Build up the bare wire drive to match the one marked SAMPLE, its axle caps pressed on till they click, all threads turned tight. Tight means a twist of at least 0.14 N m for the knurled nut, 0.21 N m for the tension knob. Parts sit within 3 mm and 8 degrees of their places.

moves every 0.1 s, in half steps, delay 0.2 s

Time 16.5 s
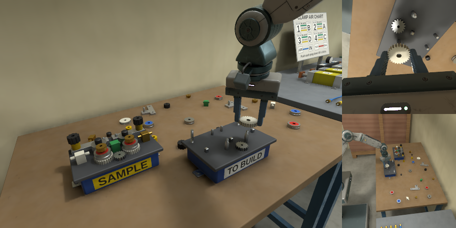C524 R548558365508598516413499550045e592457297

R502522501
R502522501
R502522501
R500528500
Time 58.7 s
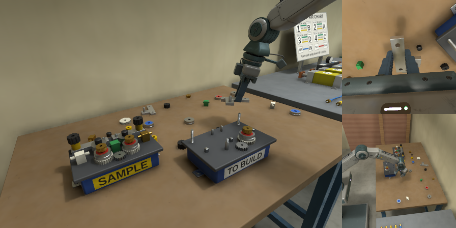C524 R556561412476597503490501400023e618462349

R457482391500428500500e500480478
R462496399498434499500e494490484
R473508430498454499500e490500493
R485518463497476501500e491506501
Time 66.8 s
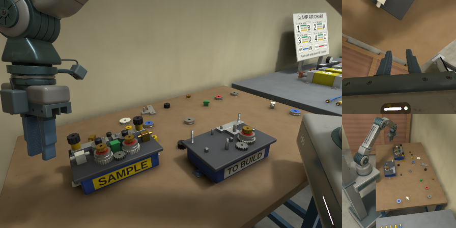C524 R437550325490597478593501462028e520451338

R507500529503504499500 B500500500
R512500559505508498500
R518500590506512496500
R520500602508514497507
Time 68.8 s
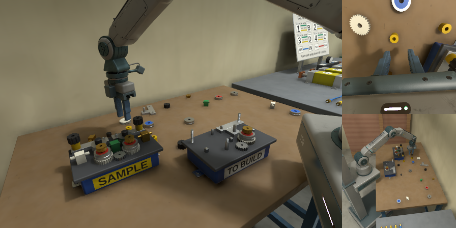C524 R456575408500600499572500430035e520471368

R499522502502500501500
hold
hold
hold
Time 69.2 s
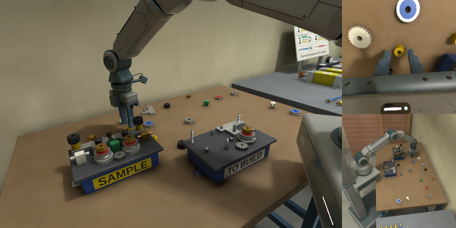C524 R456581410500600500571500429035e519475370

R503518499e493508495
R503534499
R503534499
R500516500
hold
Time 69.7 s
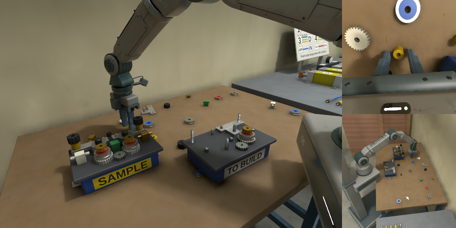C524 R457585410500600500571500430035e518478369

R500502500
R500500500500500500465
R502500501
hold
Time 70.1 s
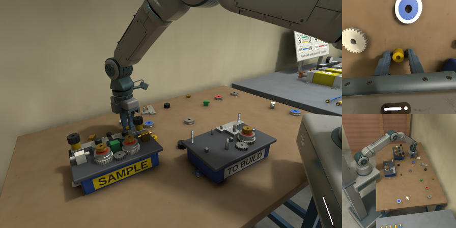C524 R457586410500600501571500430035e517478369

hold
hold
hold
R507472499
R521446496500502500500
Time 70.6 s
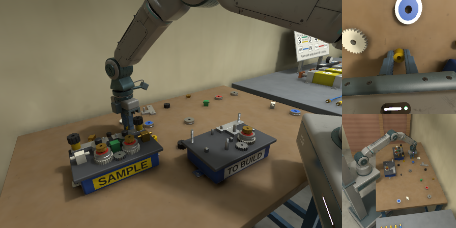C524 R457586410500600501571500430021e517478369

R557438489500504500500
R591456480500508500500
R608468476500508500500
R610470475500508500500
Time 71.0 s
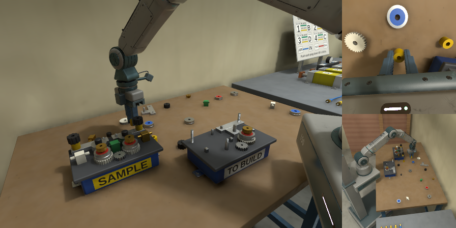C524 R467576408499600501569501428021e524463367

R610472475499508497500
R610472475499510497500
R612474476498510499500
R612472476500508500500
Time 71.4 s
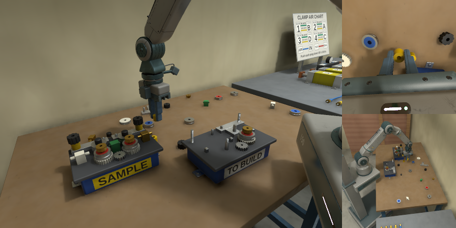C524 R489571402500600501564501423021e536447364

R612472476500508500500
R610472477499508497500
R610474477499510497500
R610474477498510499500e563456470
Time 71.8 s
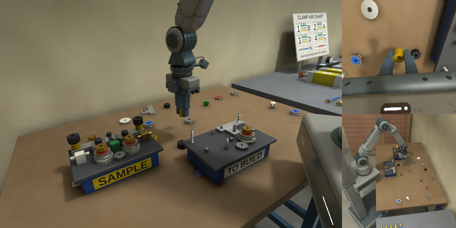C524 R512565397499600501559501420021e550435360

R610472475500508500500e564458466
R610472475500508500500
R608474476499508497500
R601480477498508499500
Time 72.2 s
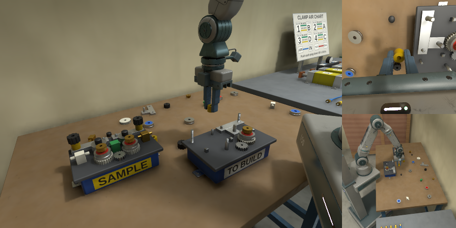C524 R535559392499600501554501416021e563426354

R574496484498506499500
R543510492500504500500
R516512498501502498500
hold
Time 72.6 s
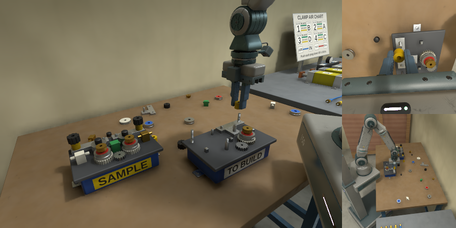C524 R550558388499600500550501414021e572423351

hold
hold
R497510501
R497522501
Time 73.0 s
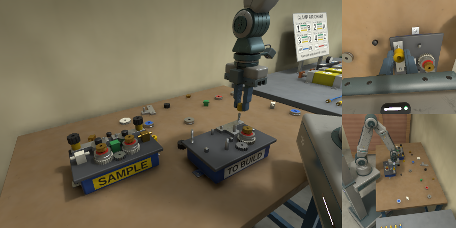C524 R551559388500600501550501414021e572423351

R497532501
R497536501
R500538500
R500534500
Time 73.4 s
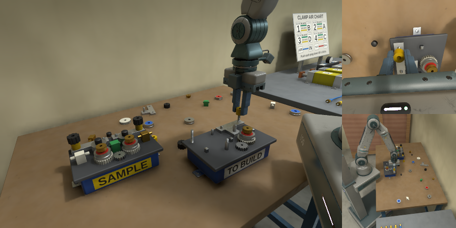C524 R550564388500600501550500414021e568425356

R502520501
hold
R500500500
hold
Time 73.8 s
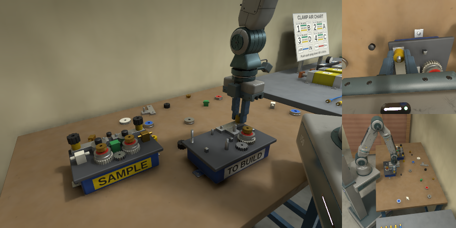C524 R550569388500600501550501414021e566428360

R500500500500500500510
R500500500500500500506
hold
hold
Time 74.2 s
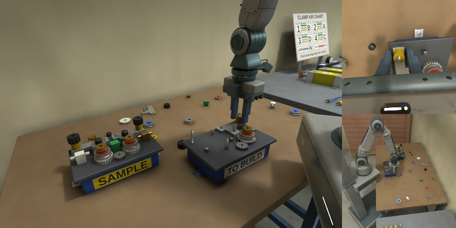C524 R550569388500600501550501414027e566428360

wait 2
R500472500
R496444505
R479438528500494500500
R459456552500490500500
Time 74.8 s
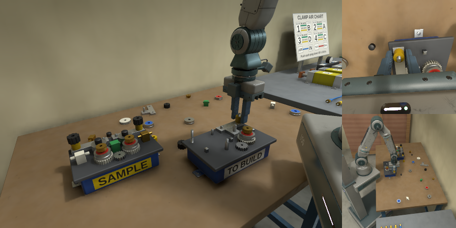C524 R550566388500600501550501414027e569425355

R440486575498486499500
R435508581498484499516
R434522585500482500500
R434524585502482501500
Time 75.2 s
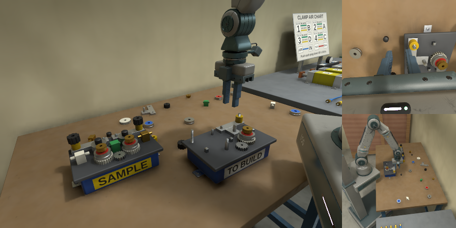C524 R542558399500600500557500418027e566428359

R434526585502484501500
R434526585500484500500
R434526585499484502500
R434526585501484503500e461560551
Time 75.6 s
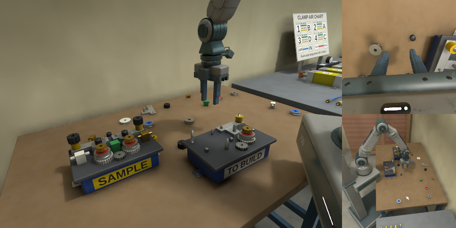C524 R528563417501600500566500425043e558438372

R435526583502484501500
R433526582502484501500
R432526584502484501500
R434524585502484501500
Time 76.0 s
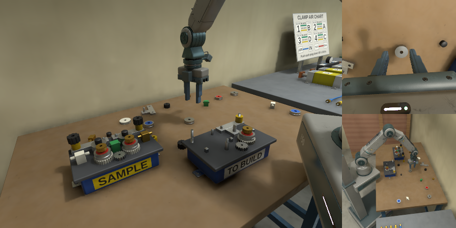C524 R515569434501600500574500433043e550452383

R434524585500482500500
R435526583500482500500
R437528582501484503500
R440528575501486503500
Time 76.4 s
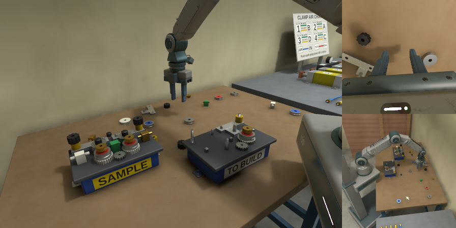C524 R502574452501600500582499443043e544471393

R460528553502490501500
R480528526
R492516508
R497506503
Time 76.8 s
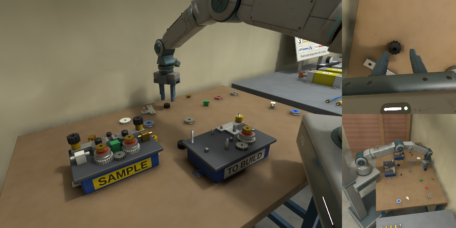C524 R492580465501600500587499450043e540491398

R499500502
hold
R500502500
R500516500
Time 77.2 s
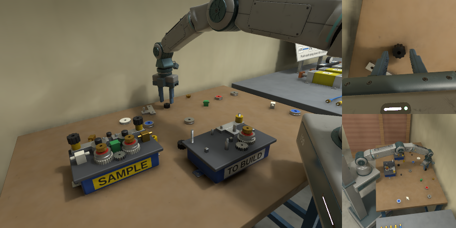C524 R491581465500600500587500450043e540491398

R500532500
R500530500
R500518500
hold
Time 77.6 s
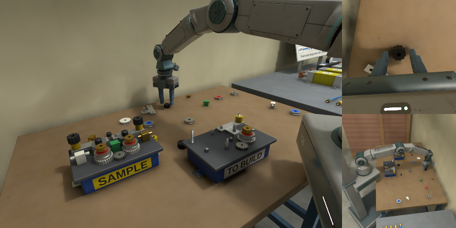C524 R491585465500600500587500450043e539495399

hold
hold
R500500500500500500460
R500500500500500500460
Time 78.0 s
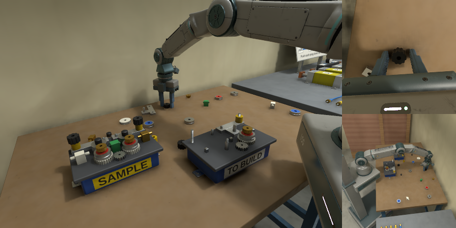C524 R491587465500600501587500450043e539495399

R500500500500500500460
hold
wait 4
R509474489500494500500
R520452474500488500500
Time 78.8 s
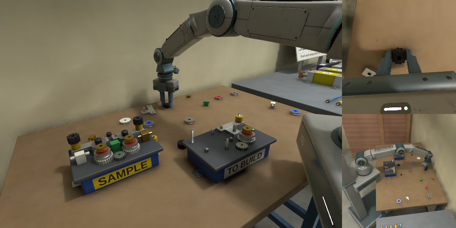C524 R491587465500600501587500450029e539495399

R541444448501476503500
R561458424500464500500
R574464407498454499500
R578466398498452499500
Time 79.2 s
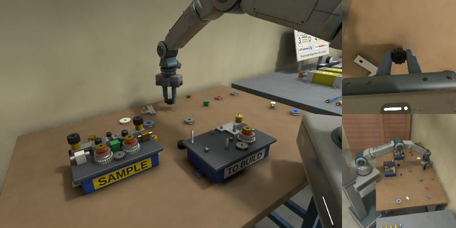C524 R499578456499600501593501464029e545474395

R580466397498450499500
R581466395498450499500
R580468397498450499500
R580468397498450499500
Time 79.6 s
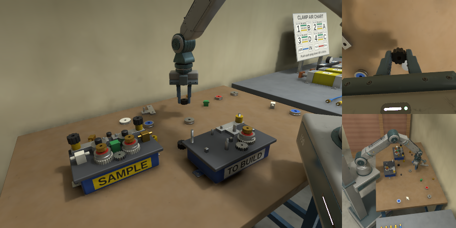C524 R515571435499600501600501498029e557451387

R582468398498450499500e555426443
R582466398500450500500e555430436
R580468397500450500500e561438437
R580468397499450497500e575446445
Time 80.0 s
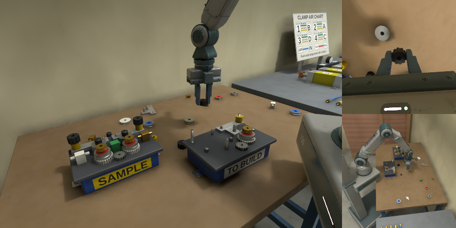C524 R531564414499600501595501533029e568436375

R579470401499452497500e582454450
R573472409498456499500e581460452
R555488432498466499500e558478470
R532506461498480499500e532496496
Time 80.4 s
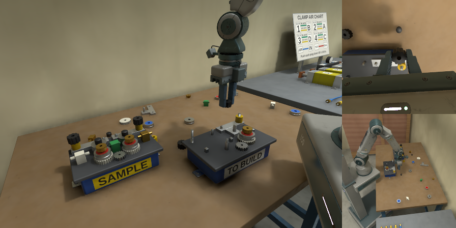C524 R546558394499600501578500562029e584425363

R511512485498492499500e513504510
hold
hold
R500500500
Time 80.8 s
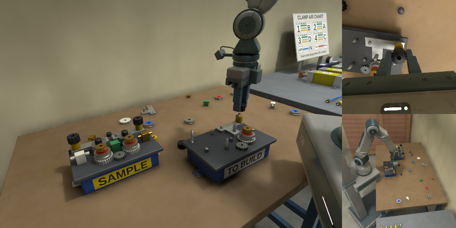C524 R550559388500600500572500569029e588425363

hold
R500508500
R498518499
R498522499
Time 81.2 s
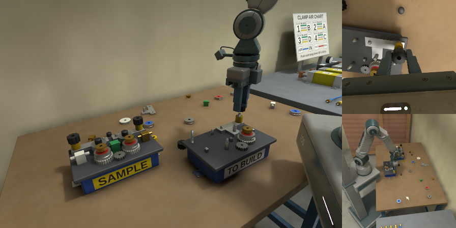C524 R550560388500600500572500569029e588425363

R500520500
R501512498
hold
hold
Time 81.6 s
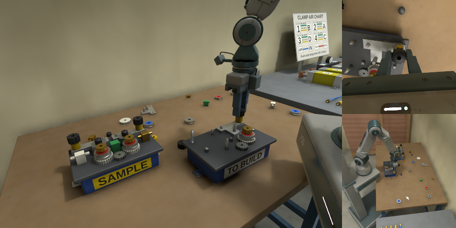C524 R550563388499600500572500569029e586427366

R500504500500548500500
R502504501500598500500
R503504499500626500500
R503504499500628500500
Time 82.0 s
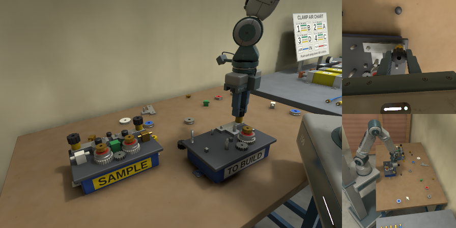C524 R550563388499600500590500543029e583426365

R503504499500628500500
R503504499500630500500
R503504499500630500500
R501504498500628500500
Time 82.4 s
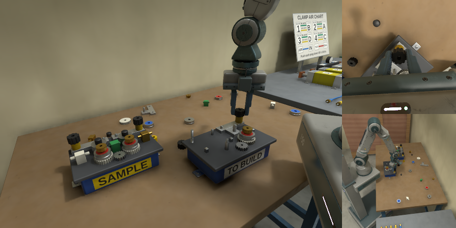C524 R550563388499600501590501457029e577425361

R501504498500628500500
R501502498500628500500
R501502498500630500500
R501502498500630500500
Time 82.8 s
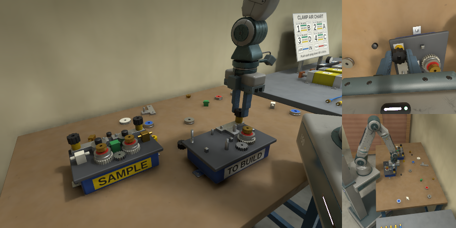C524 R550563388500600501523501403029e572425357

R501502498500628500500
R501502498500628500500
R501502498500628500500
R501502498500628500500
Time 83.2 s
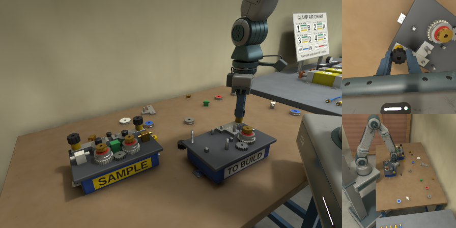C524 R550563388500600501438501421029e566425353

R500502500500628500500
R500502500500630500500
R500502500500630500500
R500502500500628500500e463510476
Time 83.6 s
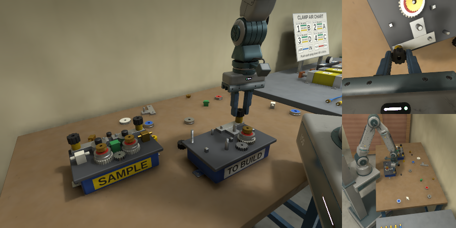C524 R550563388500600501400500499029e560426350

R500502500500628500500
R502502501500628500500
R502502501500630500500
R502502501500630500500
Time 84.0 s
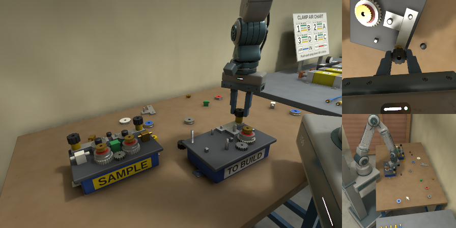C524 R550563388500600500445500584029e553428345

R502502501500628500500
R502500501501628498500
R502500501501628498500
R503500499500628500500
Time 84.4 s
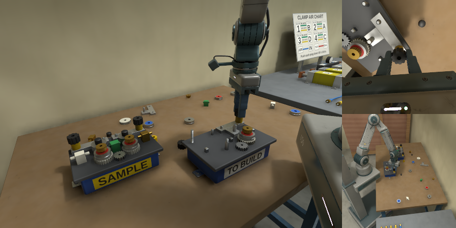C524 R550563388500600501520499598029e545431340

R503500499500628500500
R503500499500620500500e445534470
R503500499501578498500
R503500499501532498510
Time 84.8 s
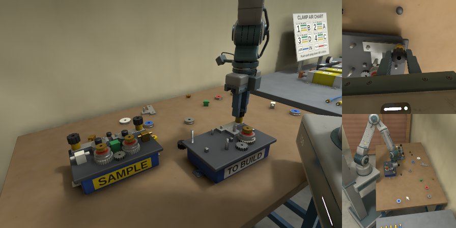C524 R550563388500600501588500547029e535436334

R503500499498506499506
hold
hold
R500500500500492500500
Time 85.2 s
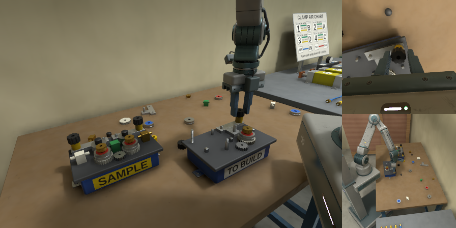C524 R551563388500600500594500534035e533438333

R500500500500450500500
R500500500500404500500
R499500502500378500500
R500500500500374500500
